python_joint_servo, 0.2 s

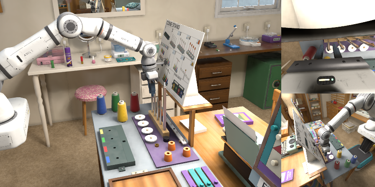R joints -3 55 63 -1 57 6, 772 34 147, 9 0 -100, -5 -100 0, 31. Torso joints 504. Camera 355 -1150 671, 26 88 -39, 95 -30 -3
arm.servo_j([-0.050, 0.964, 1.099, -0.009, 0.993, 0.107])
arm.gripper.move(0.031)
torso.move(0.504)

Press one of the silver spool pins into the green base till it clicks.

arm.servo_j([-0.051, 0.980, 1.109, -0.009, 0.966, 0.108])
